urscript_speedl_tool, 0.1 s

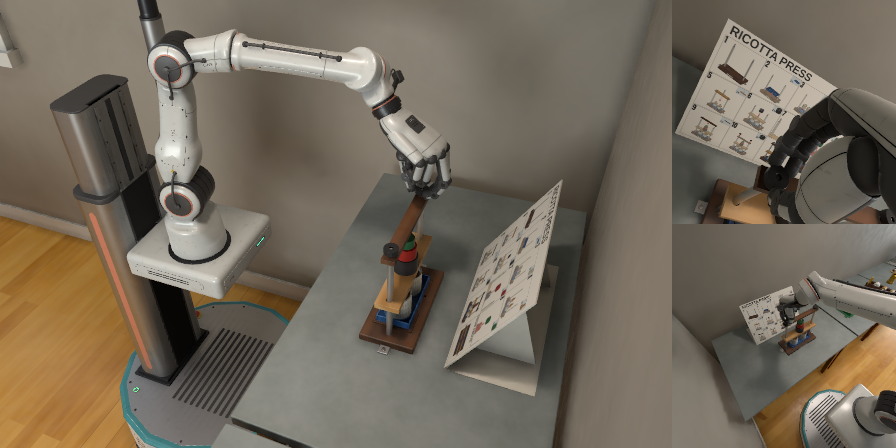R 163 770 1090, 0 100 1, 82 0 -57, 21, tips 16 46 175, 34 88 177, 9 87 177, -14 61 79, -31 59 72. Base. Camera 1055, -3 62 78, 100 4 0

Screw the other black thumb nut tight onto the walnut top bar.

speedl(in_tool([0.000, 0.000, 0.000, -0.02, 0.00, 0.10]), a=5)
rq_move(244)
set_thumb([0.011, 0.002, -0.001])
set_index([0.000, 0.000, 0.000])
set_middle([0.000, 0.000, 0.000])
set_ring([0.000, 0.000, 0.000])
set_little([0.000, 0.000, 0.000])
set_base([0.000, 0.000, 0.00])
